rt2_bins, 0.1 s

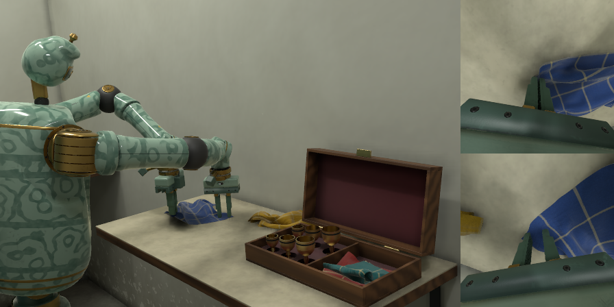R 611 -60 13, 0 -1 -100, -72 69 -1, 21. L 456 -1 51, 0 0 -100, 85 52 1, 2. Base. Camera -373 -1504 586, 57 80 -21, 80 -59 -8

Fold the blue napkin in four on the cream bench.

0 128 127 127 128 128 128 208 128 128 128 128 128 128 255 128 128 128
